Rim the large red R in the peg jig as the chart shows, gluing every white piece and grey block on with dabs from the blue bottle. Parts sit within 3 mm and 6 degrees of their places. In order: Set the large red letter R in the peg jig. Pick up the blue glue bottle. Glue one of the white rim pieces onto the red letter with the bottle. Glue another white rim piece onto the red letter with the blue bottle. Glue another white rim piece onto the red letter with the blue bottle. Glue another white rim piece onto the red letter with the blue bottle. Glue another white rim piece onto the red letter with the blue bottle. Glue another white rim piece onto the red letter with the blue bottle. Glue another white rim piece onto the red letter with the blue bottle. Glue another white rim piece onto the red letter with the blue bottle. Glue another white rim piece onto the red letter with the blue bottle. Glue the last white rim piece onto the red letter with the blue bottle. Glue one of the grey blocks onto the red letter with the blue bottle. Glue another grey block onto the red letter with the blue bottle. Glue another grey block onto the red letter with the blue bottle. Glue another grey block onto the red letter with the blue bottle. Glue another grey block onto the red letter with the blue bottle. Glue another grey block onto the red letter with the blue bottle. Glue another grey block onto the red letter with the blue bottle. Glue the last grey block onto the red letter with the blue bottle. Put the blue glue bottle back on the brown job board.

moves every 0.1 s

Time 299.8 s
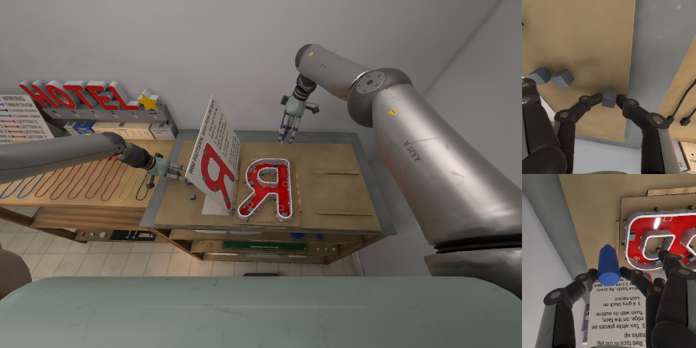C555 R528629403473596501499501400029t500476644i523577645m500522647r477578645e554547322 L400671368521594527403516519018t500519645i523400631m500484647r477401632e373559288 E500555

L502464499
R503499496 L503455499500499500500
L506449499499497500500
L511445499498495500500e497478496
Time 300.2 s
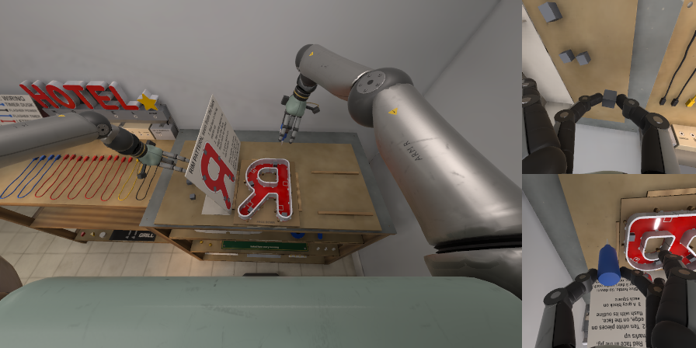C555 R529628403473596501499501400029t500476644i523577645m500522647r477578645e554547323 L401651369520594527403516516018t500519645i523400632m500484647r477401632e369551283 E500555

L516443500498492500500e500476499
L520441499498490500500e503476502
L522438499498489499500
L523437499498488499500
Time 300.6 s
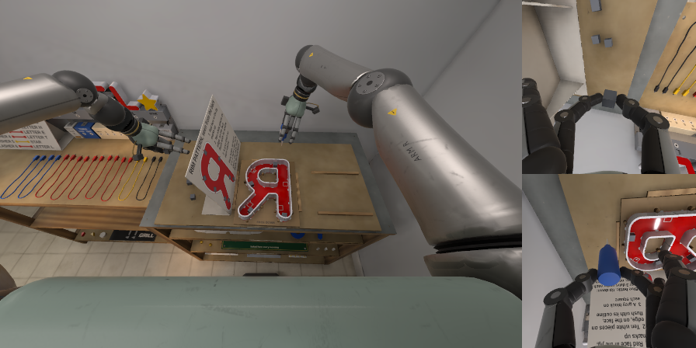C555 R528629403473596501499501400029t500476644i523577645m500522647r477578645e554548322 L409626369516595527401517501018t500519645i523400632m500484647r477401632e368541281 E500555

L526440499497487500500
L531441500497486500500e517473516
R501499497 L541449501498486500500e524468521
L552457502498484501500e534462527
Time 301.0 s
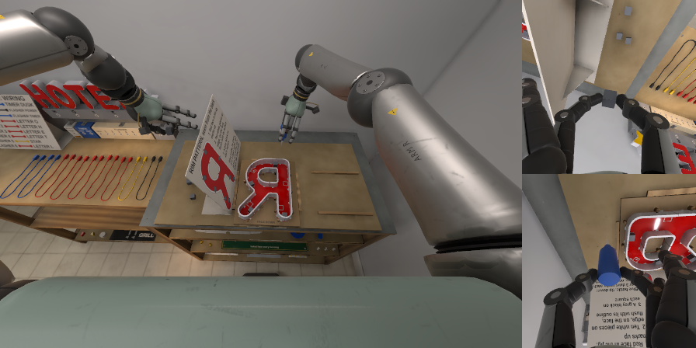C555 R528629403473596501499501400029t500476644i523577645m500522647r477578645e554548323 L424602369511596527404516479018t500519645i523400632m500484647r477401632e374530286 E500555

L560471502498484503500e544461532
L564485503499484503500e552468535
L567494504500484503500e558473534
L566499504501485503500e564479533
